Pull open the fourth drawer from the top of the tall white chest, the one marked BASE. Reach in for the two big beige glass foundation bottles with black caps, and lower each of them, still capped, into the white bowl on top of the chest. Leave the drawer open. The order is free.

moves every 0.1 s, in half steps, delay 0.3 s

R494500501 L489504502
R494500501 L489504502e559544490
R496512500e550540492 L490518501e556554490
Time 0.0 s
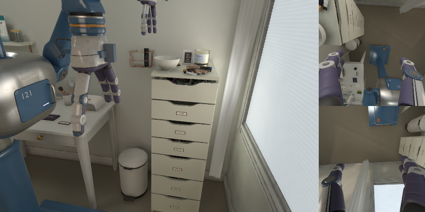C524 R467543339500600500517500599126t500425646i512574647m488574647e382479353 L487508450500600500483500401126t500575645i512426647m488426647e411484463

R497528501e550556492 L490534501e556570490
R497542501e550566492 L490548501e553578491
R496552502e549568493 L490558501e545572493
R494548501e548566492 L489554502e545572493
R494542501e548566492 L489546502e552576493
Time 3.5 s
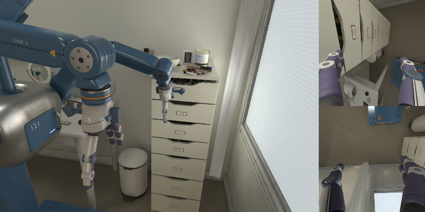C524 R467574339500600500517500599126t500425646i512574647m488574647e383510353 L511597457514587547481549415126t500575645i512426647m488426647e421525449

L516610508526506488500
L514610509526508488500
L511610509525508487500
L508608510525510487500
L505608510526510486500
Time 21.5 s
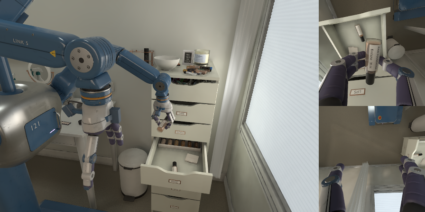C524 R467574339500600500517500599126t500425646i512574647m488574647e383510353 L505612458507598518408499539025t500521645i512480646m488479646e422524461

L495388527510512492500
L495390530510512492500
L497388531511512490500
L496390536511510490500
L494390539509510489500
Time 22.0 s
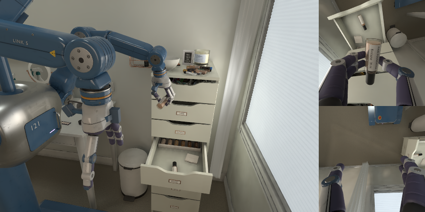C524 R467574339500600500517500599126t500425646i512574647m488574647e383510353 L505586464516596524412502548025t500521645i512480646m488479646e413517463

L494394543509512489500
L495394549511512490500
L494402558511512490500
L494406565512512489500
L494414577510512488500
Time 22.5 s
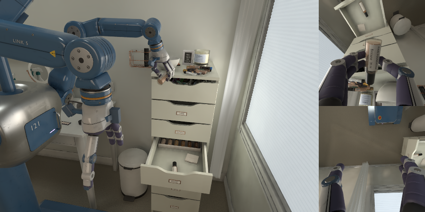C524 R467574339500600500517500599126t500425646i512574647m488574647e383510353 L506558474527592529418505557025t500521645i512480646m488479646e405512468

L496426585510512488500
L498440596510512488500
L500454604511512490500
L504472606511512490500
L504486606510512492500
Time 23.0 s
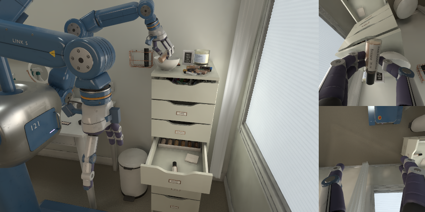C524 R467574339500600500517500599126t500425646i512574647m488574647e383510353 L506534495540585534427508568025t500521645i512480646m488479646e401511480

L504496595507510493500
L501502581506508494500
L500506559506506494500
L497506543505504496500
L494502520
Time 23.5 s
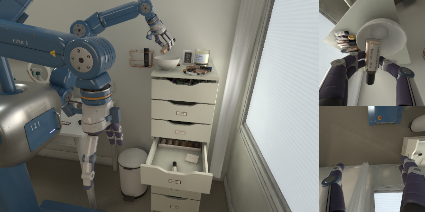C524 R467574339500600500517500599126t500425646i512574647m488574647e383510353 L509531518549580534434508575025t500521645i512480646m488479646e401513492

hold
hold
hold
L493500500
hold
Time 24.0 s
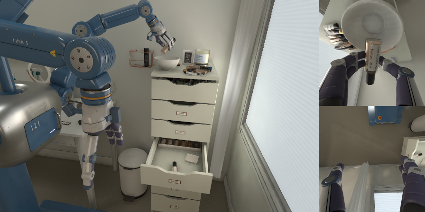C524 R467574339500600500517500599126t500425646i512574647m488574647e383510353 L510531526551578535436507577025t500521645i512480646m488479646e400515497

L486504496
L477508488499500502500
L478520486497500508500
L490542494492500516500
L503558502491500522500
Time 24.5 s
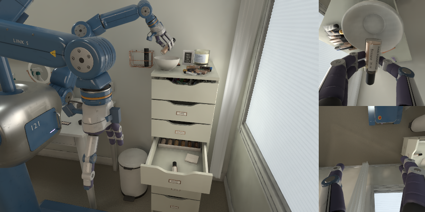C524 R468574339500600500517500599126t500425646i512574647m488574647e383510353 L509532525551578535436507577025t500521645i512480646m488479646e400514497

L509562508489500524500
L507558507491500522500
L501548506493500515500
L496540502496500510500
L492528502
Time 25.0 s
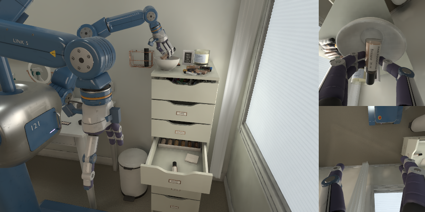C524 R468574339500600500517500599126t500425646i512574647m488574647e383510353 L510544525538588529436502577025t500521645i512480646m488479646e406517497

L490520501
hold
hold
hold
hold
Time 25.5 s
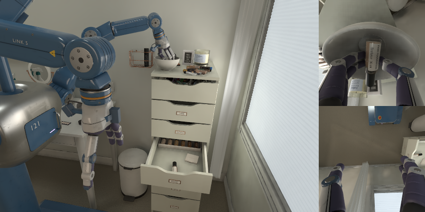C524 R467574339500600500517500599126t500425646i512574647m488574647e383510353 L511552525533591527436500577024t500521645i512480646m488480646e410520498

hold
hold
L490502501
Li500517494
hold
L492502502
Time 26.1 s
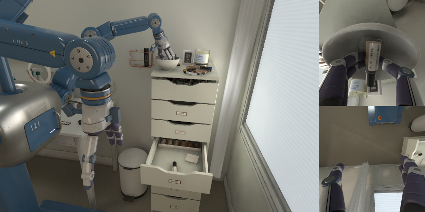C524 R467574339500600500517500599126t500425646i512574647m488574647e383510353 L511552525533590527436500577024t500521645i512480646m488480646e410520498

hold
Lt500490497i500509497m500508498
Lt500501500i500501500m500501500
Lt500502500i500498500m500498500
Lt500503500i500496500m500496500
Lt500505500i500493500m500493500
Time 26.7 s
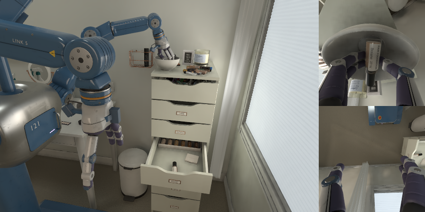C524 R467574339500600500517500599126t500425646i512574647m488574647e383510353 L510552525533590527436500577026t500522645i512480646m488479646e409520498

Lt500506500
Lt500504500
Li500498500
L490488501
L487466499501498498500
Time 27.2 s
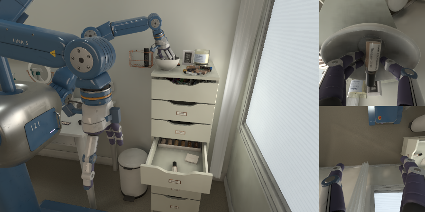C524 R467574339500600500517500599126t500425646i512574647m488574647e383510353 L511552525532591527436500577040t500529645i512473646m488472646e410520498

L483442494504500490500
L475424491509500478500
L471420479511498471500
L470428457508494472500
L478456430503490481500
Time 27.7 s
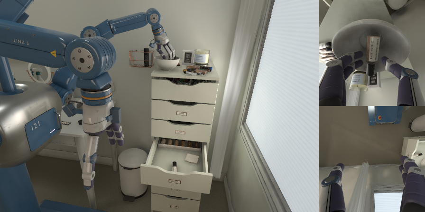C524 R468575339500600500517500599126t500425646i512574647m488574647e383510353 L509542524539587530436502577041t500529645i512472646m488472646e406517497

L489492405496488495500
L496522391490486505500
L498538390487484509500
L499550397487484509500
L499562405487484509500
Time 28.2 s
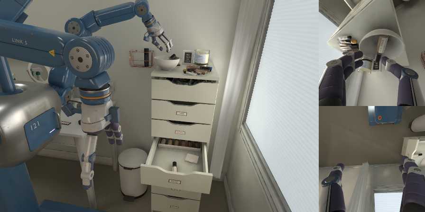C524 R467574339500600500517500599126t500425646i512574647m488574647e383510353 L506533508547581535431509572041t500529645i512472646m488472646e396511490

L504572415487484509500
L509582425486484508500
L515592436485484509500
L515598446486484508500
L517602454484486506500
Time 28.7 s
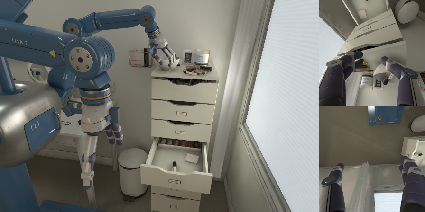C524 R467574339500600500517500599126t500425646i512574647m488574647e383510353 L507548483536587533420510560041t500529645i512472646m488472646e401510475

L516604460484486506500
L515602465485486505500
L517606466487486506500
L516606467487486506500
L515604469488486504500
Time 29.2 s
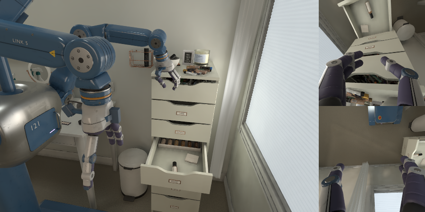C524 R467574339500600500517500599126t500425646i512574647m488574647e383510353 L512574470525593526412511547041t500529645i512472646m488472646e411515468

L514604471488486504500
L514606471488486504500
L514608471488486504500
L511608471488486504500
L509608475488488504500
